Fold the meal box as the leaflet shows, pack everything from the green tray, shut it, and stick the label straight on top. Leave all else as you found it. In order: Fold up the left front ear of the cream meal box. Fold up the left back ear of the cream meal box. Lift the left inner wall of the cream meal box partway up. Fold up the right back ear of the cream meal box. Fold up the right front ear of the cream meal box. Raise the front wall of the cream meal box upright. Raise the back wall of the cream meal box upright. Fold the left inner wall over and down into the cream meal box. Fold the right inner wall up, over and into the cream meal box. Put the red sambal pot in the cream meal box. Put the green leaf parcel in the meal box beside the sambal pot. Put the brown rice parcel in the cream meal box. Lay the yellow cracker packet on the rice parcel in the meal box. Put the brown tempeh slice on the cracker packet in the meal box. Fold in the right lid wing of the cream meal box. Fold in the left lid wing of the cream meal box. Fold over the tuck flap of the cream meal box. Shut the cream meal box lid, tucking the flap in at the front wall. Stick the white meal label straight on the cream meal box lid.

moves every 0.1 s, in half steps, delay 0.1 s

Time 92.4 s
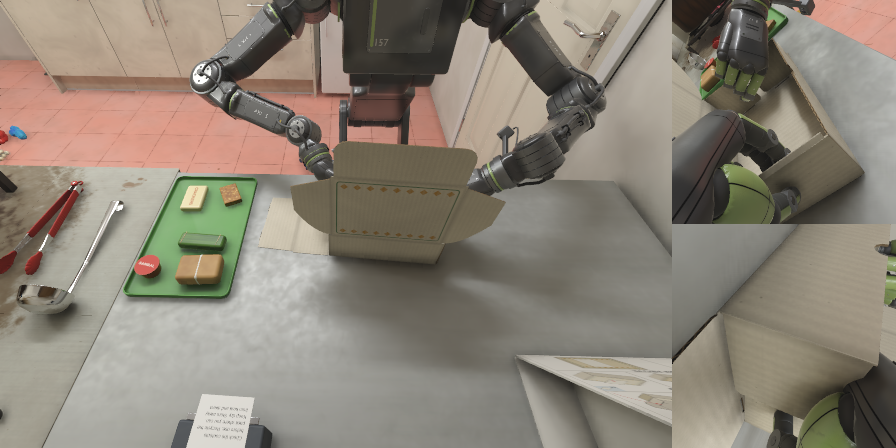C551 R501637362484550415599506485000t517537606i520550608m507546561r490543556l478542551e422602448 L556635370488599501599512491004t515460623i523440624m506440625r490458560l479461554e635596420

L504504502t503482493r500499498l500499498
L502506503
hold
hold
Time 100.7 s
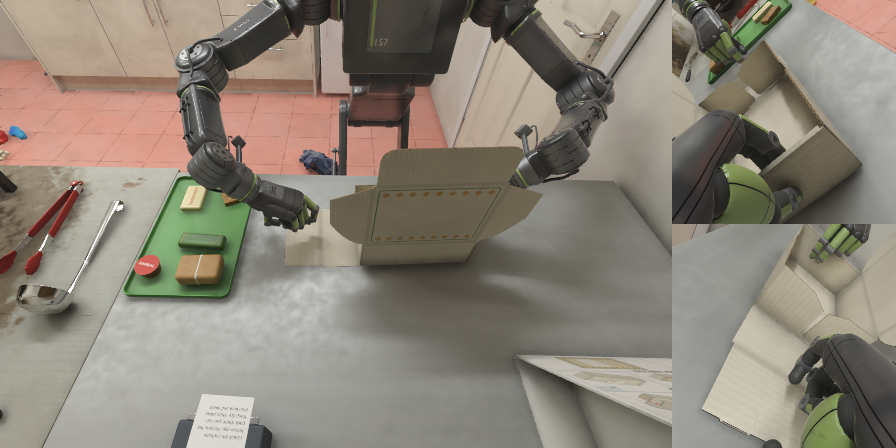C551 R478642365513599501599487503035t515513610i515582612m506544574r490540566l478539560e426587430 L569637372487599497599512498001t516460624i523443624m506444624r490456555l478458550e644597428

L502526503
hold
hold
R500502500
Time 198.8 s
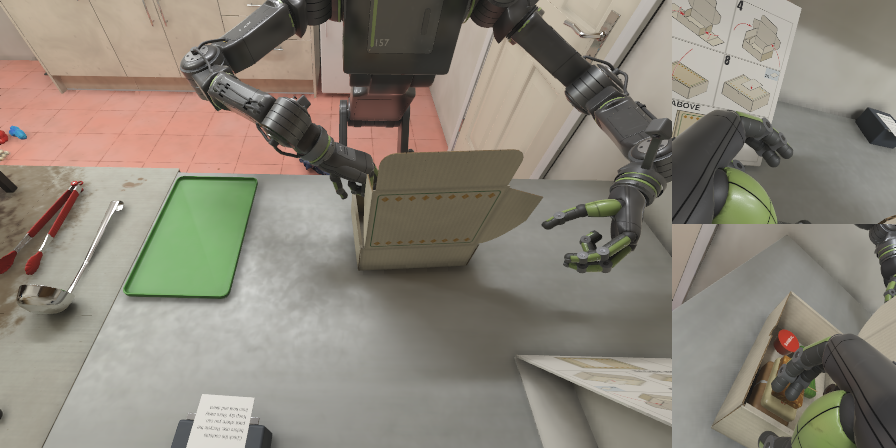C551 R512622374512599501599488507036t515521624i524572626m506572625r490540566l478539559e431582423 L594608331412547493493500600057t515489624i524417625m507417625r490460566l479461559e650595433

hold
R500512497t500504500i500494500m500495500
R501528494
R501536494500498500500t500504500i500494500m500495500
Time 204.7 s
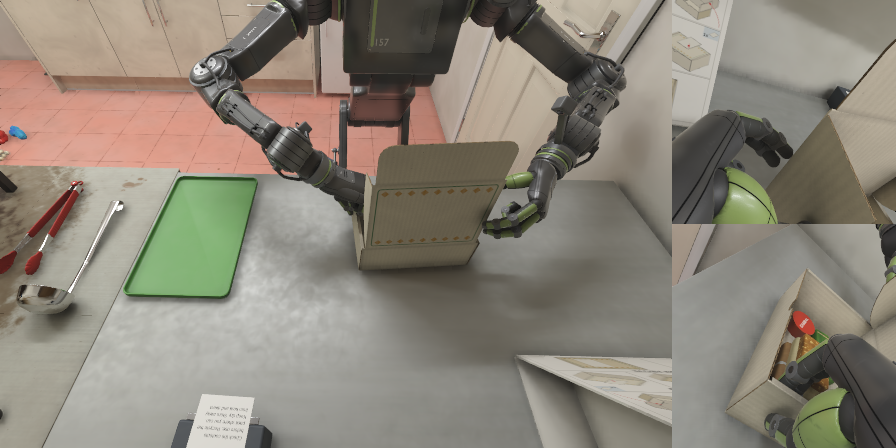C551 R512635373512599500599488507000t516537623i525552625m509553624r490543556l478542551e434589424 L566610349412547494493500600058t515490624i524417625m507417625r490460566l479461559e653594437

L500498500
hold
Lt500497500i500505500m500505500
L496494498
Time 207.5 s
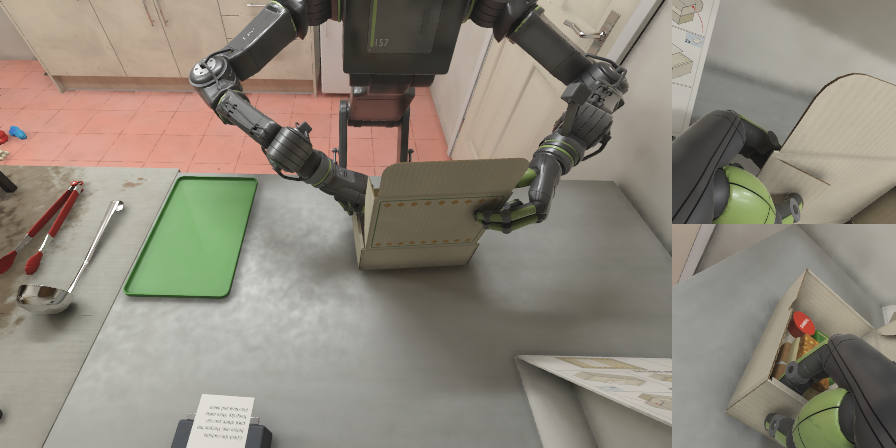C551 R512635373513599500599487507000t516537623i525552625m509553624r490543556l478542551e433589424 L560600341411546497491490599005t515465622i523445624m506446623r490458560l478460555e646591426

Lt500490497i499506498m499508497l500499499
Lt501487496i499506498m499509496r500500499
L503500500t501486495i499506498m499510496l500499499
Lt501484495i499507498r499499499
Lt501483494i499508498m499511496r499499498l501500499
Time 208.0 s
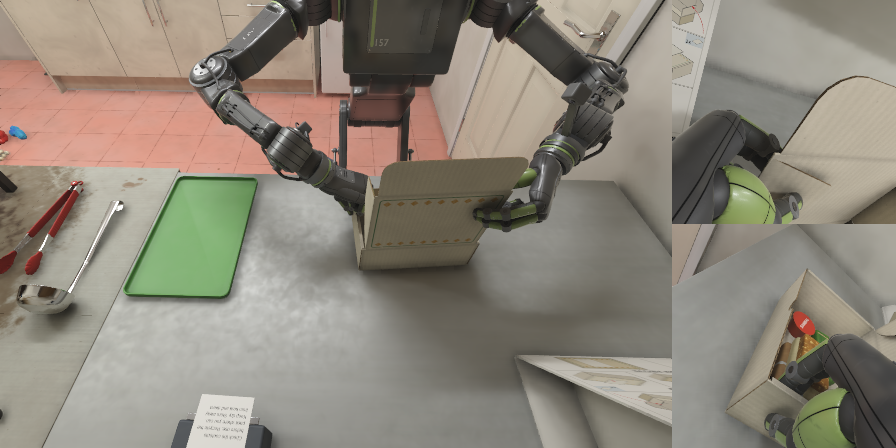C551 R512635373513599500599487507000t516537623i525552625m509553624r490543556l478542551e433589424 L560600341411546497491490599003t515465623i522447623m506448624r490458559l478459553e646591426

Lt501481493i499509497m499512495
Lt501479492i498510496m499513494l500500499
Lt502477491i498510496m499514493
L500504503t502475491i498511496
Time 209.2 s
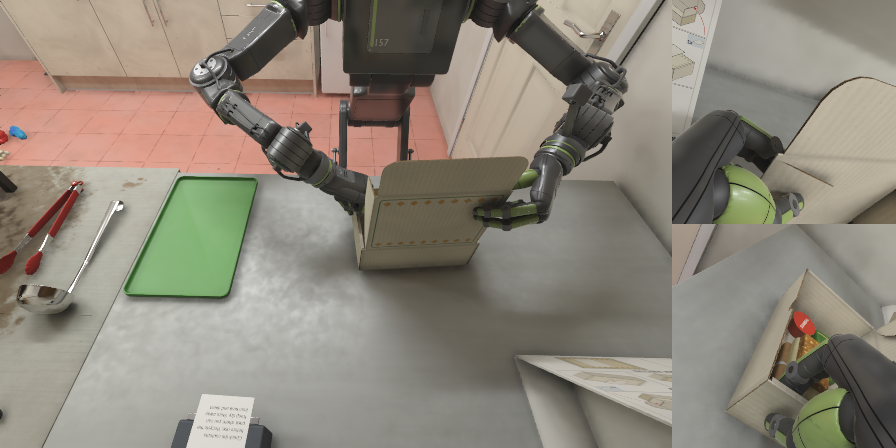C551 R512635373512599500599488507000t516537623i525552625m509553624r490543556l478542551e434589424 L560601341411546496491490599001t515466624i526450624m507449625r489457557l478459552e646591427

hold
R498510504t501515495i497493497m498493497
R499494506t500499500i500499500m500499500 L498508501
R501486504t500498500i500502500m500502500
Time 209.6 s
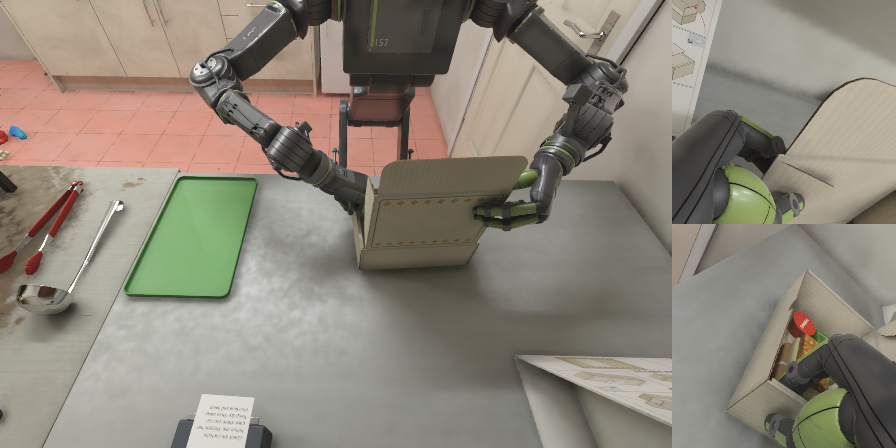C551 R512634373512599501599488507002t516536624i525553626m509553625r490543556l478542551e433589424 L560601341411546496491490599001t516466624i527450624m507449625r490457556l478459551e646591427

Rt500496500i501504500m501504500
Rt500491500i500513500m501512500r500499502l500499501 Lt501467484i492514492m498515491
R500496503t500477500i500519500m500522500r500497503l500500503
R500482503t499480500i499519500m499520500r500498506l500499504
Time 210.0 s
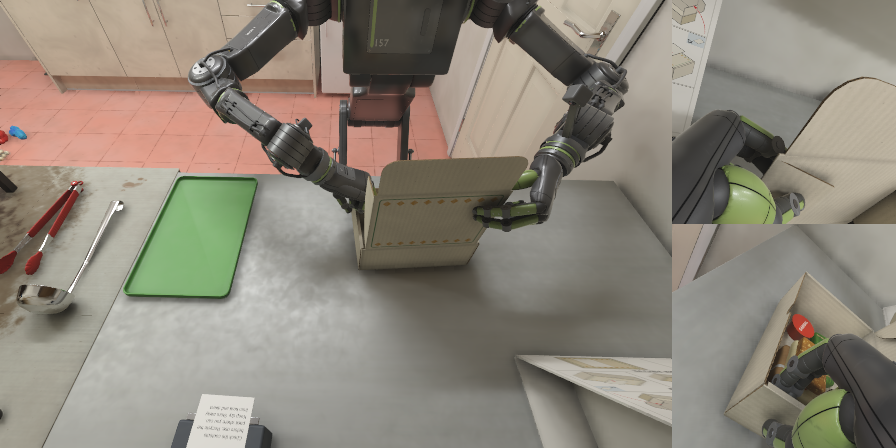C551 R512633373512599501599488507017t516529624i525562626m510562625r490542557l478541552e433588424 L560601341411546497491490599001t516466624i527450624m506449625r490457556l478459551e646591427

R500458503t499487500i499516499m498515500r500499504l501497504
R500438503500502500500m497508500l501498505
R501428504500504500500i499505500r500500502 Li492515492m499516491r500500499
R507422502501516502500r500500502e491460494
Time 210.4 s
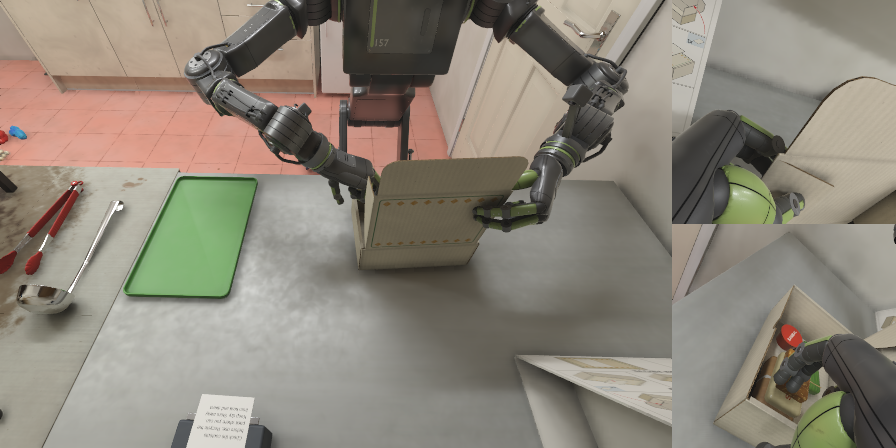C551 R512621374512599501599488506054t515512624i524581625m507581625r490540562l478539558e432584423 L560601341411546497491490599001t516466624i526450624m506449625r490457556l478459551e646591427

R514414499502534503500r500500502l500500502
R520412500502546506500r500500502
R522412499502552506500r500500502
R523414497503556508500r500500502
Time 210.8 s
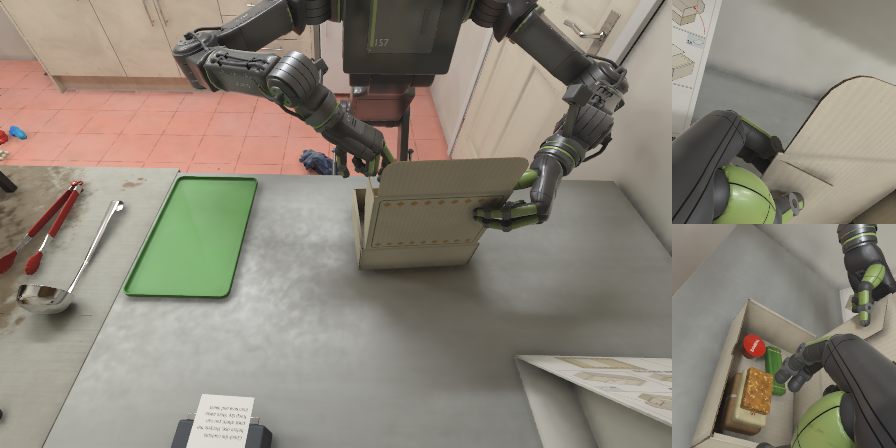C551 R516603373507600499597493475055t515512624i524582626m506582625r490540565l478539560e430573422 L560601341411546496491490599001t515465624i524449624m506449625r490457556l478459551e646591427

R525416496505556506500l501500500
R526416495504556505500
R526416495502556506500 Lt501468485i495517491
R533414487502558506500e546426468
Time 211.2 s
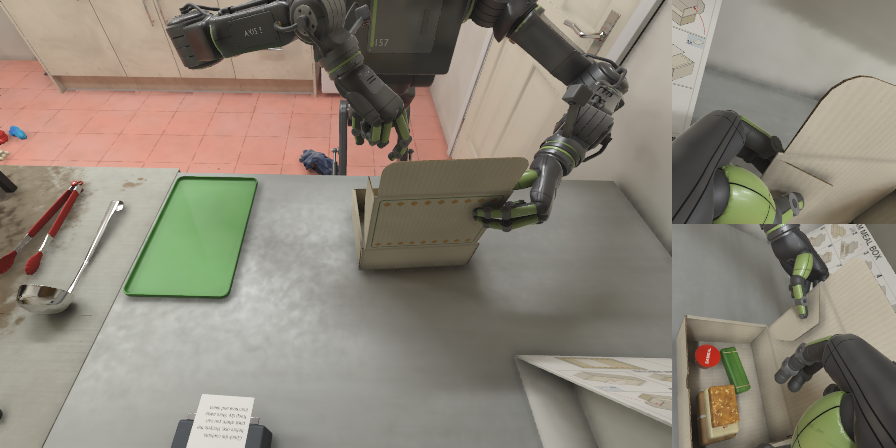C551 R521585372502600499578498438055t515512624i524582626m506582625r490540566l479539560e435561417 L560601341411546496491490599001t515465624i524449624m506449625r490457556l478459551e646591427

R546416475502558503500
R558416463501558502500
R564416459500556500500
R564424449499552498500
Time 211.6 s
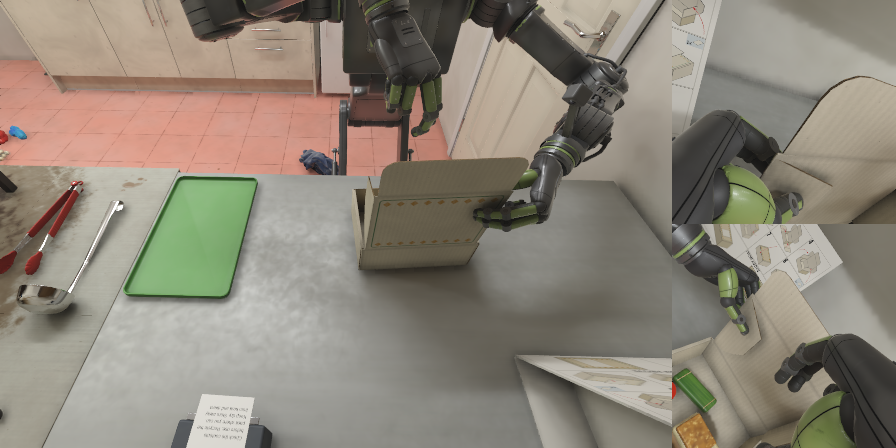C551 R532567364500600500545500411055t515512624i524582626m506582625r490540566l479539560e452545409 L560601341411546496491490599001t515465624i521449624m506449625r490457556l478459551e646591427

R562438433499546498500
R557462416500536500500
R551486403500526500500e609478487
R544502403497516500500 Lt501469485
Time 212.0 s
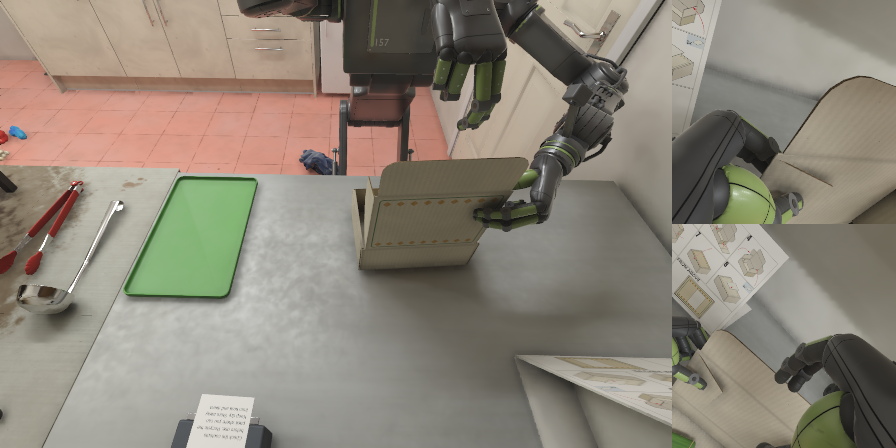C551 R544559350500600501521501402055t515512624i524582626m506582625r490540566l479539560e470537405 L560601341411546496491490599001t515465624i521449624m506449625r490457556l478459551e646591427

R536504415497512500500
R530504424497510500500e599494505
R526514435497508500500e594496511 L498508504
R522530450497508500500
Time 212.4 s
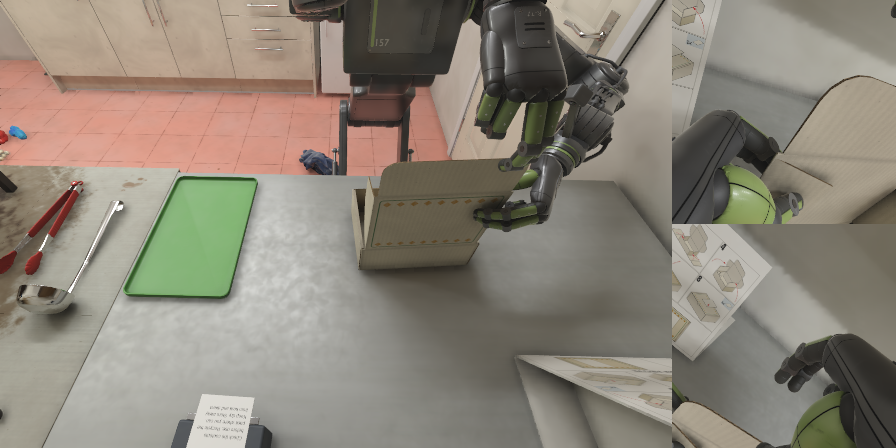C551 R553561330500600501511501401055t515512624i524582626m506582625r490540566l479539560e497535406 L560601341411546496491490599001t515465623i521449624m506449625r490457556l478459551e646591427

R514546469 Lt500469485
R504554492
R496542505
hold
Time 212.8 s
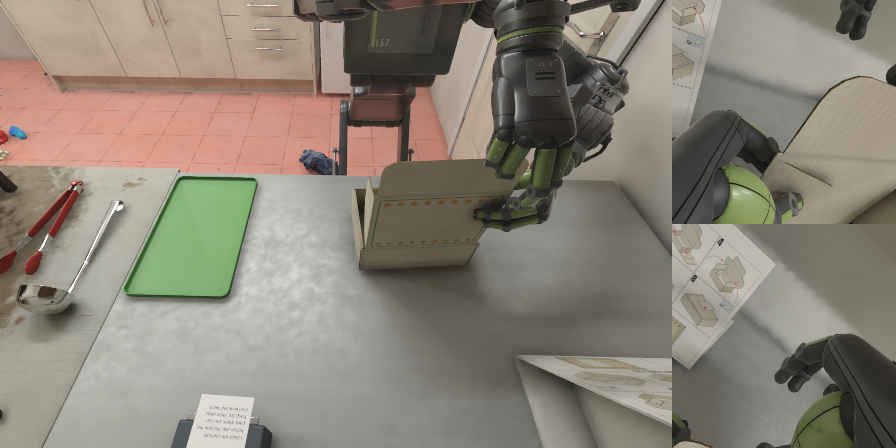C551 R555570327500600501508501400055t515512624i524582626m506582625r490540566l479539560e501539405 L560601341411546496491490599001t515465623i521449624m506449625r490457556l478459551e646591427

R496504505
hold
L500508503t499469485
R498498501
R497500512500502500500
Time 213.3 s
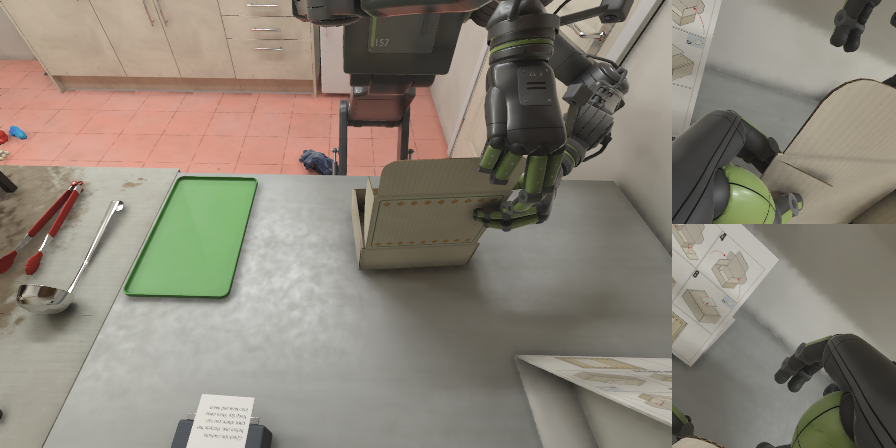C551 R555571327500600500508500400055t515512624i524582626m506582625r490540566l479539560e498540404 L560600341411546496491490599001t514465623i521449624m506449625r490457556l478459551e646591427

R494502535502502499500
R492508549506502498500
R492516552510500500500
R495524546514500502500
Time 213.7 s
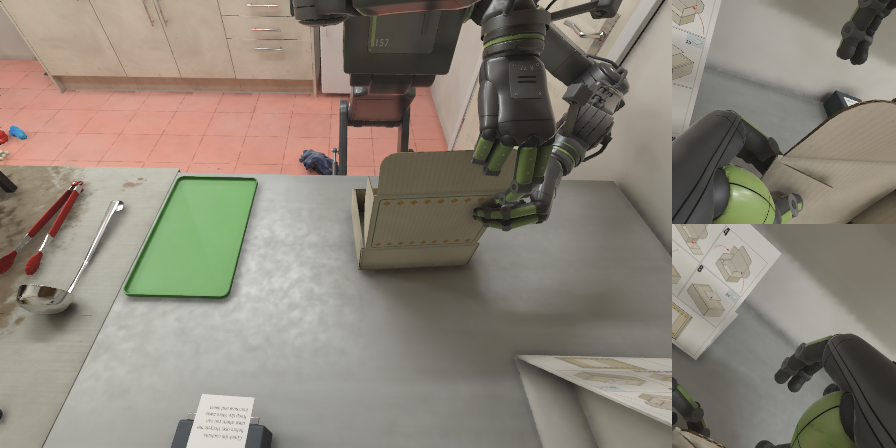C551 R554572335500600503507503400053t515514624i524582626m506582625r490540566l479539560e490540403 L560600341411546497491490599001t514466624i521450624m506449625r490457556l478459551e646591427

R496532541514500502500e485506497
R498540534516500501500t500497501 Li498515492
R498548527517500499500t500496501
R498550517518500501500t500495501
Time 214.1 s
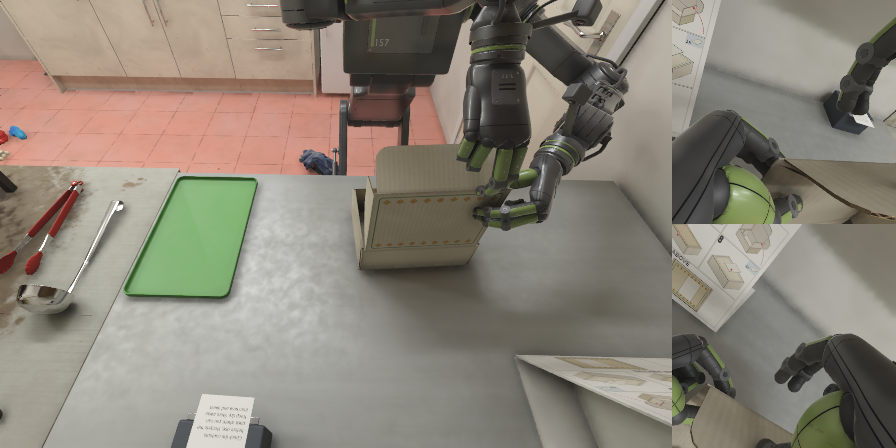C551 R554580343499599513507513401052t515515624i524582626m506582625r490540566l479539560e488543402 L560600341411546497491490599001t514466624i522451624m506450625r490457556l478459551e646591427

R498552507520500503500
R498542501516500501500t500496500
R498520501
hold
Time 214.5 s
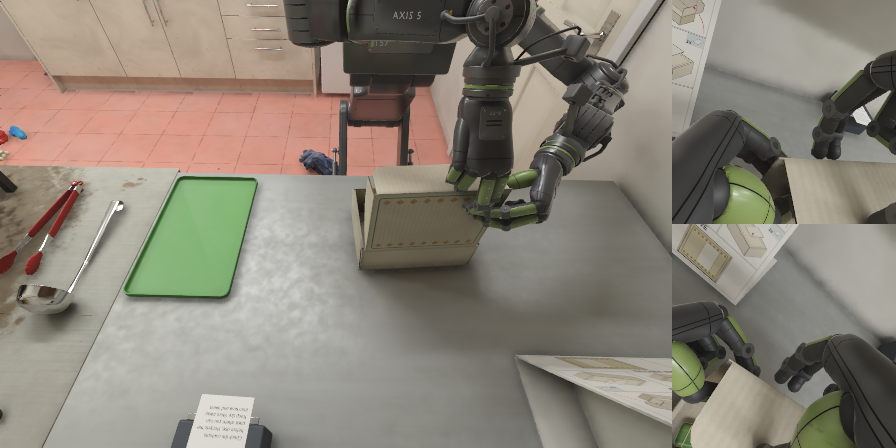C551 R554589345498597525507525404056t515511625i524582626m506582625r490540566l479539560e490547401 L560601341411546497491490599001t514466624i523451624m506450625r490457556l478459551e646591427

R497498502
Rt501500499
Rt501501499
L498506501t499483494i498508496m499508495
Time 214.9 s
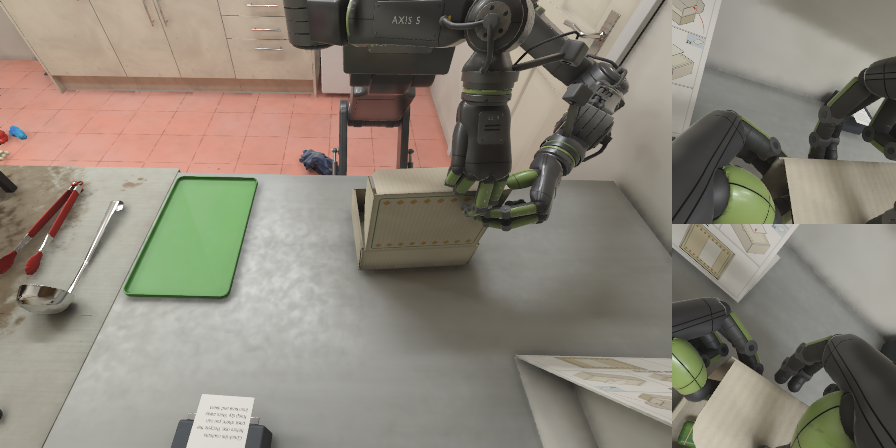C551 R553589345499597526507526404057t515510624i524582626m506582625r490540566l479539560e490548401 L560601341411546497491490599001t514466624i523450624m506450625r490457556l478459551e646591427

Rt500502500 L498500501t500501500i500501500m500501500
L497496502t500502500i500498500m500498500
L497496502t500503500i500496500m500496500
Rt500503500 Lt500508500i501487501m500487500r500501502l500501502
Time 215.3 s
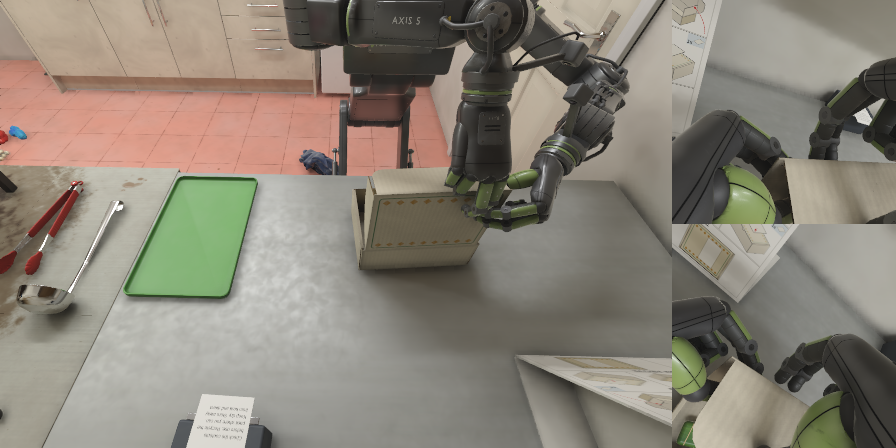C551 R554589345498597526507526404057t515510624i524582626m506582625r490540566l479539560e490548401 L560600341411546497491489599005t514469624i523449624m506448625r490457556l478459551e646591427

Rt500503500 Lt500522500i500477501m500474500r500503503l501503503
Rt500503500 L522484506t501527499m500480500r500502506l500502505
Rt501503501 L566464507t501523498i500482500m500483500r500501503
L583462510497508492500t501506499r500500502l500500502
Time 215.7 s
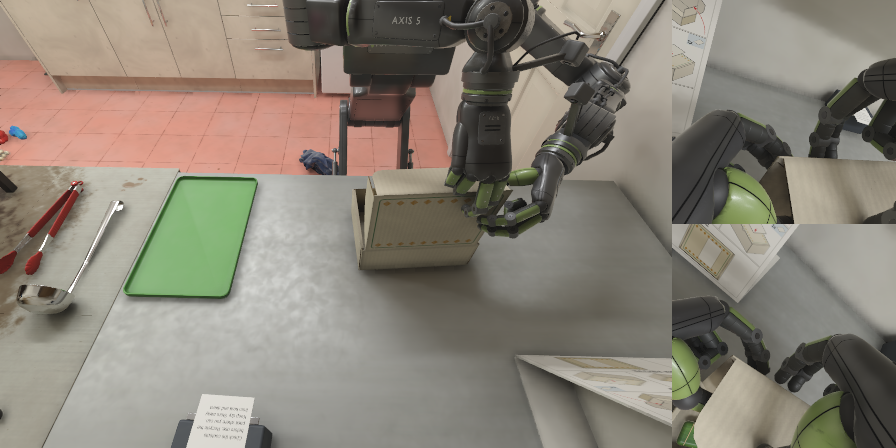C551 R553589345499597526507526404055t515511624i524582626m506582625r490540566l479539560e490548401 L564599341411546497491489599052t515492624i523427625m506425625r490460561l478461555e650589429

L564484509490522480500t500494501m501496500r500500502l501500502
Rt500503500 L531510504486534468500t500490501
L504530502484538462500t500493501r500500502l501500502
R496504511497500500500 L491536502482540461500r500500502l500500502
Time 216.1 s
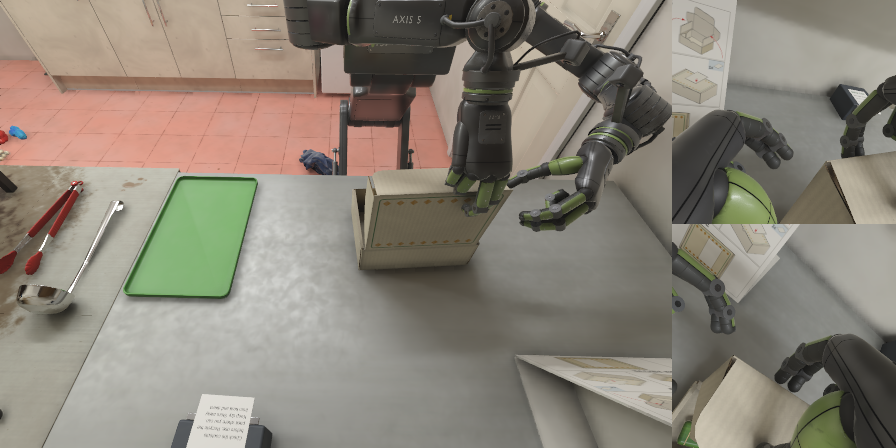C551 R554589345498597526507526404054t515512625i524582626m506582625r490540566l479539560e490548401 L576598342421561508507497600056t515490624i524419625m507419625r490460563l479461557e650586428

R496512531492500499500 L490540503482540461500r500500502
R496520548487500500500e456502498 L491538504482540461500r500500502
R495522552484500499500 L489540506483540458500
R495524552487500500500 L488550507482538461500
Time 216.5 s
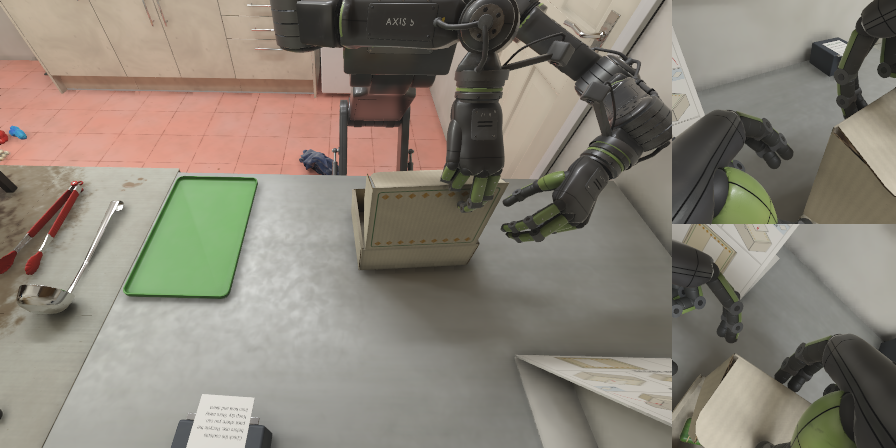C551 R553593351499598519507519402054t515513625i524582626m506582625r490540566l479539560e481548401 L576608343446582519537503593054t515488625i524419625m507419625r490460565l478461559e644585422

R495530549492500499500 L485566507485536464500
R496538548492500499500t501501499 L482580506489526473500e476510485
R497542545487500500500 L479584506495514486500
R496546544482500499500 L482574509496504495500
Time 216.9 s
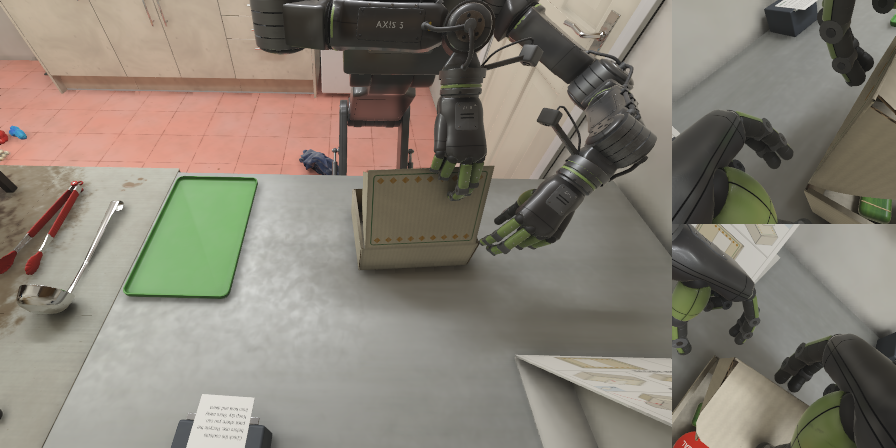C551 R552599361499599510507510401056t515511624i524582626m506582625r490540564l479539560e475550401 L574623344471594520558500582054t515488625i524419625m507419625r490460566l478461559e639587419

R496548541476500498500r500500502 L484554515
R495546536470500497500t500504500r500500503 L489532516
R496542534469500499500t500504500e499516498 Li500501501
R498532527476500498500e506512498
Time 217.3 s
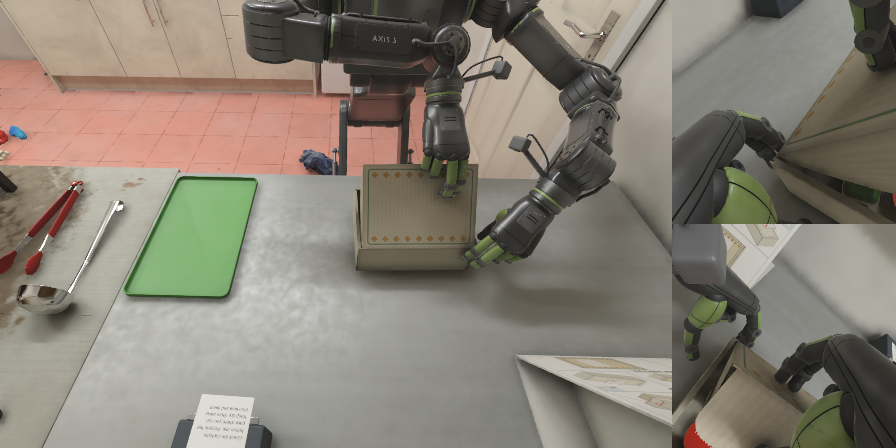C551 R552608369501600491507491401057t516510624i524582625m506582625r490540566l479539560e472554401 L571634346472594519558501581056t515488625i523416625m507419625r490460566l478461559e639591421

R498516514t499505501i500499500m500499501r500500499 Li500504501
R498504504497500500500r500500499 Li501505500
Ri500498500 Li501506500
Rt500504500i500499500m500499500
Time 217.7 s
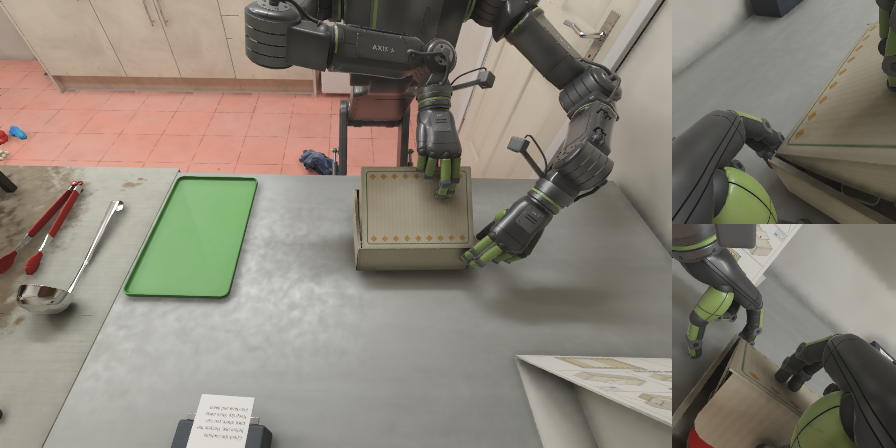C551 R552611371502598482507482402056t515511625i524582625m506582626r490540566l479539560e472555401 L571634346472594519558501581056t515488625i523416626m507419625r490460566l478461559e639591421

Rt500506499i500498500m500497499r500500499l500500499 Li500506500
Rt500508499i500497500m500496499r500500497l500500498 Li500506500
R497504502496502501500l500500497 Li500506500
R497514510484504499500i500497500m500496500r500500497 Li500506499
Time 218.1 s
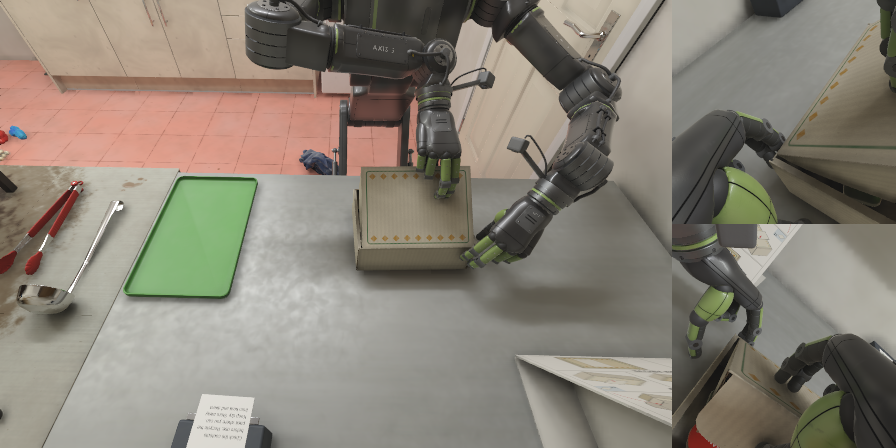C551 R552611371501598482507482402053t515513624i524581625m506581625r490540564l479539558e473555401 L571634346472594519558501581055t515488625i524417626m507419625r490460566l478461559e639591421

R498524514474506499500r500500497l501501497
R498528514473506498500t501505500i500499500m500498500r500500497 Li500506499
R497526510482504499500t501504500r500501498l500501498
R496524505500502500500t502503500i500501500m499499500
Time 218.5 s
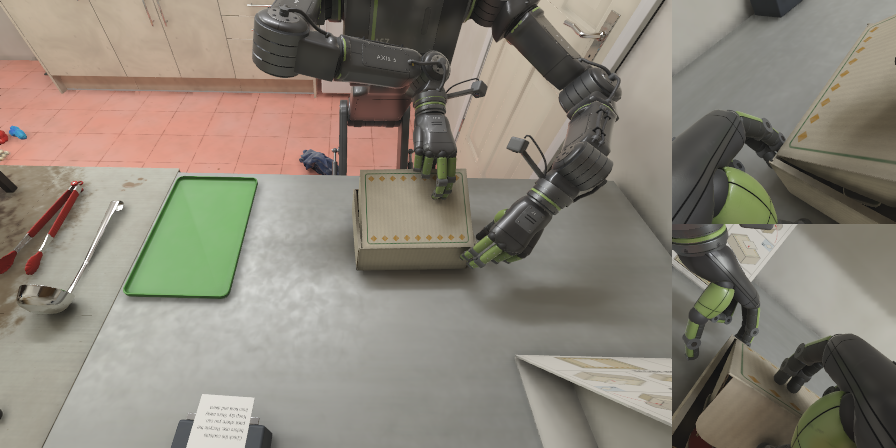C551 R552615373501595467503467406053t514512624i524580626m507580625r490540561l479540555e476559400 L571634347472594519558501581055t515488625i524418625m507419625r490460566l478461559e639591421

R497518502511502501500t502503500m499500500r500501501l500500501 Li500506500
R497510500l500499502
R497502500504500499500t500503500r500500502
Rm500499500l500500502 Li500506500
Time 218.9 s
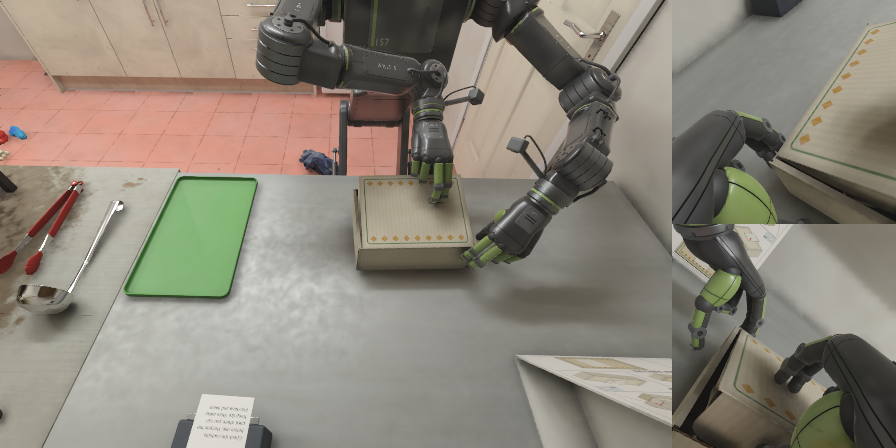C551 R552619374501595469503469405055t516511625i524581625m506581625r490541562l479540556e476561400 L571634346472594519558501581054t515488625i524418625m507419625r490460566l478461559e639591421

Rt500506500i500499500m500498500
Rt500508499i500497500m500497500r499500499l501501499
R498500501506500501500t500510499r499500497l501501498e500492500 Le499502498
R500496503516500501500
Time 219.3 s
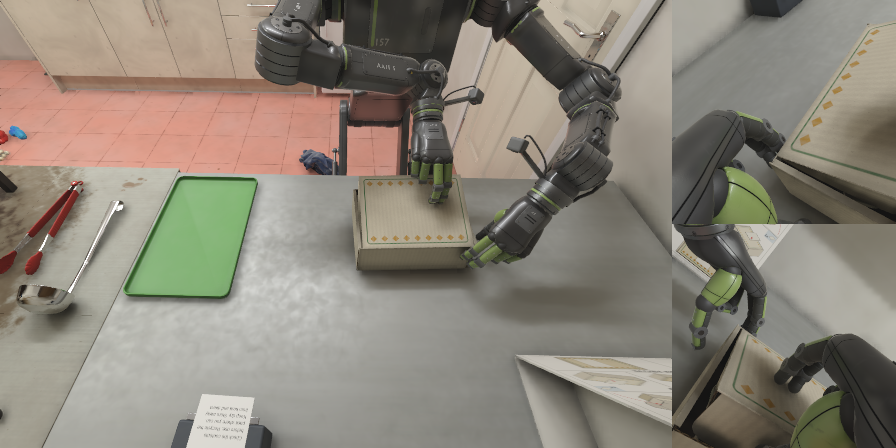C551 R552619374501595470503470405055t516511625i524580626m506581625r490541562l479540557e476561400 L571634346472594519558501581054t515488625i524419625m507419625r490460566l478461559e639591421

R499494506526500501500t500506500i500499500m500498500r500501498l500500498 Li501506500
R499492506530500500500t500504500
R498494507530500500500t500503500i499500500m500498500r500500501l500499500 Li500504500
R499494508530500500500t500503500l501499501 Li500502500
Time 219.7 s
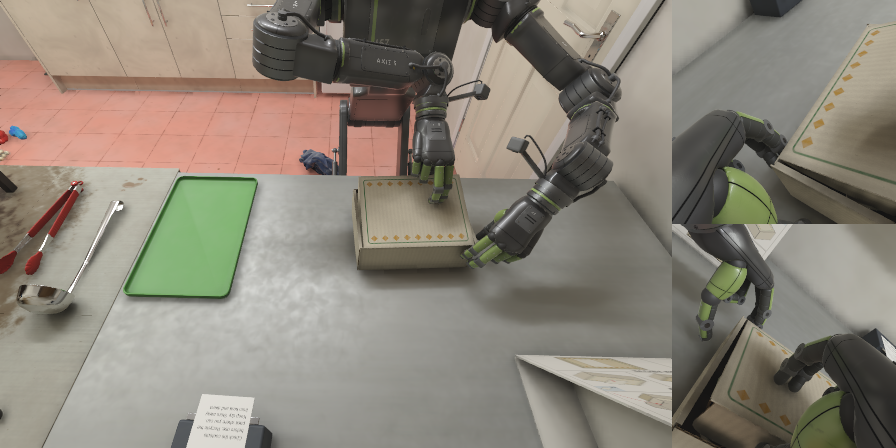C551 R552618375500599488503488401055t515511625i524580626m506583625r490542560l478540554e474559400 L571634347472594519558501581053t515488625i524422625m507419625r490460566l478461559e639591421

R499494508531500501500r500499502l501500502 Li500501500
R500496507531500501500r500500502 L500498500
R499498506530500500500t500501500r500500502l500500502e500500500 L501496494i500499500
R498502507527500499500t500498500i501501500m501500500r500499504l500499504 L503494490
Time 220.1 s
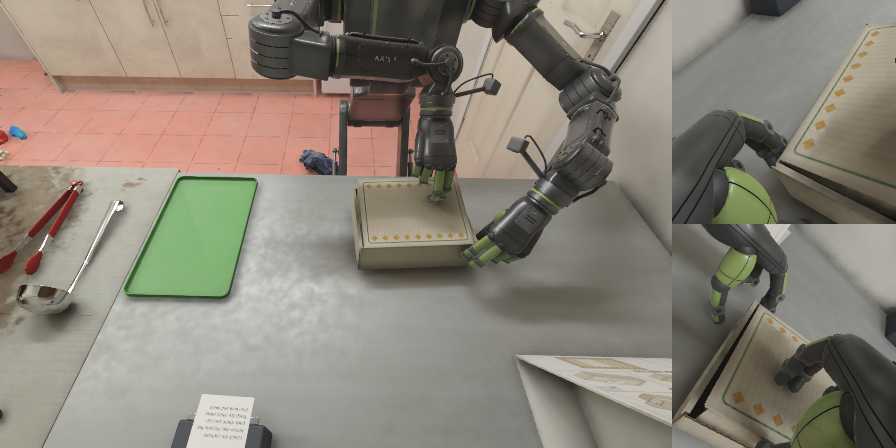C551 R552618377499599510503510401051t515514625i523580626m506581625r490541562l479540556e474559400 L571634347472594520558500581052t515488625i524422625m507419625r490460566l478461559e639591420

R498504507526500501500m500501500l500499503 L504490492i499497500
R498504507520500500500i501501500r500500502 L502492496
Ri500501500r500500501 Li500498500
hold
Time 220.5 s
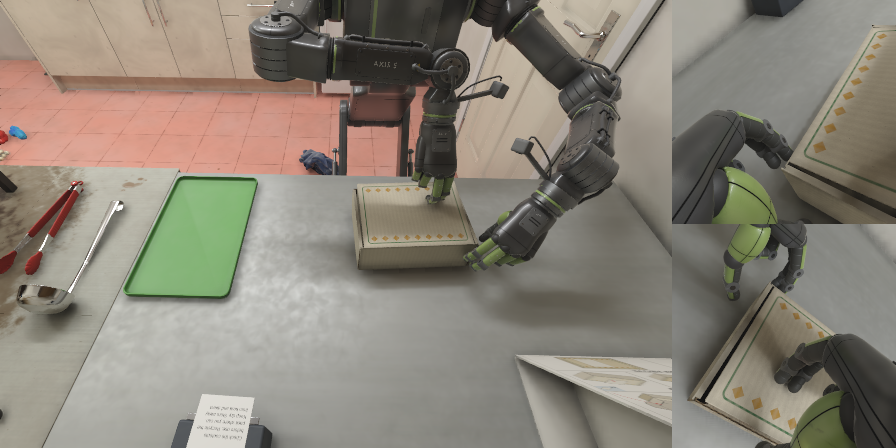C551 R552618379499597526503526404054t515513625i524581626m506581625r490540565l479539559e474560400 L572633345472594520558500581053t515488625i524420625m507419625r490460566l478461559e638590420

Li500499500
R497500502500500500500 L498494501
R497502502503500500500 L501490502
R496504505 L503486500
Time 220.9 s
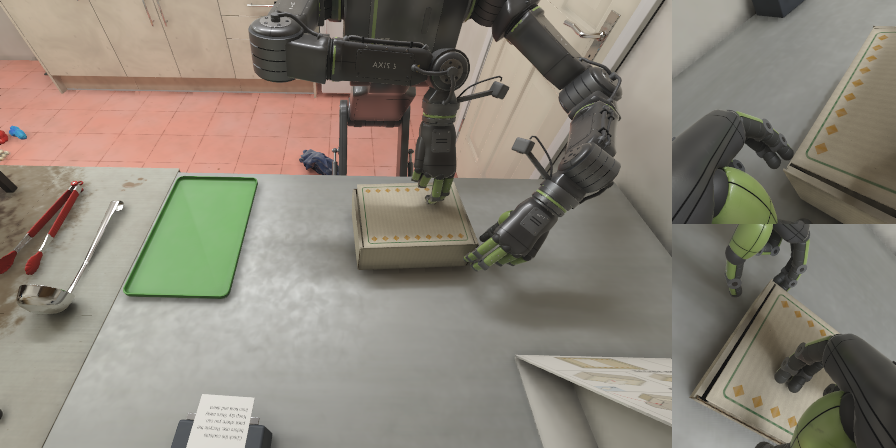C551 R552619379499596527503527404054t515512625i524582626m506582625r490540566l479539559e474560400 L572633345472594519558500581054t515488625i524419625m507419625r490460566l478461559e638590420

R498506504503498500500i500499500 L503486500
R498508504 L503486500
R498510504502500499500 L501488502
R496510505 L501488502
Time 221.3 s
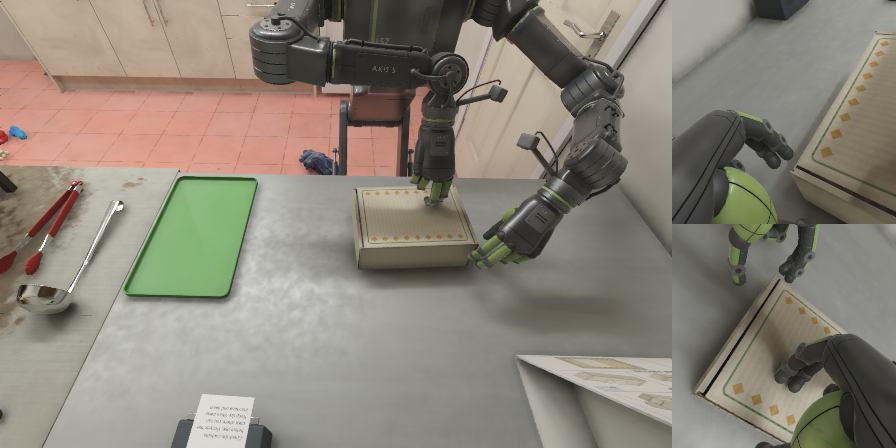C551 R552620379499596529504529404054t515512625i524581626m506582625r490540566l479539559e474561400 L573630344472594519558501581054t515488625i524419625m507419625r490460566l478461559e638589420

R496510505503500500500 L501486502
R498510504 L500486500
R499512506503500500500 L500486500
R498498501500500500500 L498498501
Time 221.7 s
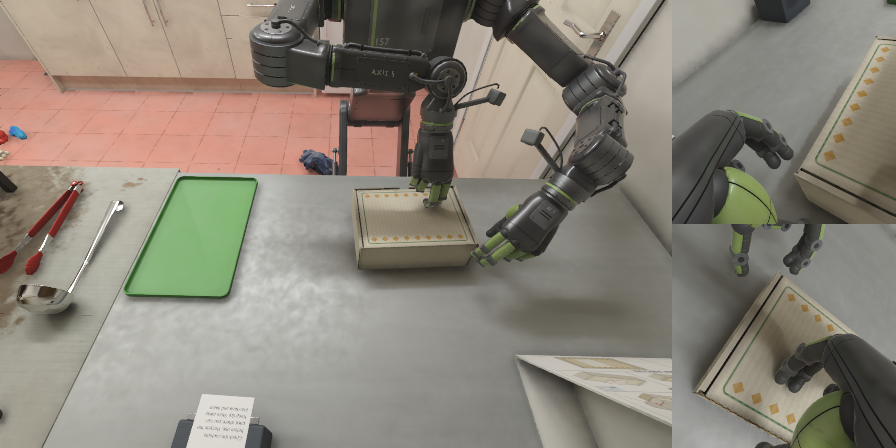C551 R552622379499596529504529404053t515512625i523580625m506581625r490540566l479539559e474563400 L574628344472594519558501581054t515488625i524419625m507419625r490460566l478461559e639588419

R498496504i500501500
Ri500501500
hold
hold
hold
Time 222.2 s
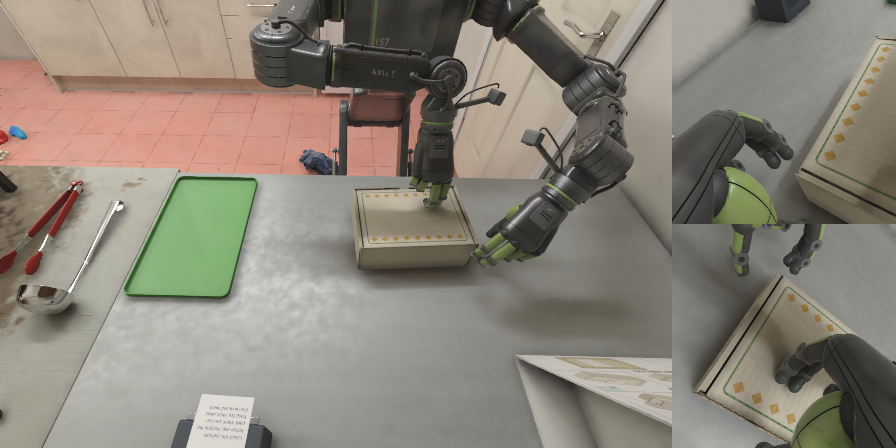C551 R552622380499596530504530405054t515512625i524581625m506581625r490540566l479539559e474563400 L574628344472594519558500581054t515488625i524419625m507419625r490460566l478461559e639588419

hold
R498490501e502492499 L497490502e496492498
R498474501e502476499 L497474502e496476498
R498456501500500500500e502460499 L497456502e498460497
R497448502e500456500 L498448501e498454497
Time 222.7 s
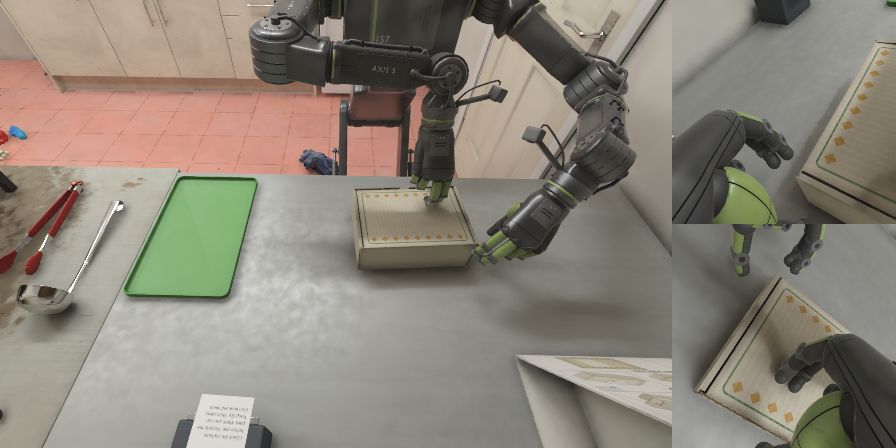C551 R552618380499595530504530405054t515512625i524581625m506581625r490540566l479539559e474558400 L574625344472594519558500581054t515488625i524419625m507419625r490460566l478461559e639583419

R497446502e500454500 L500446503e498454497
R498452501e500456500 L500450503e496456498
R498466501e503462500 L498464504e496460498
R498482504 L497482502e495476496
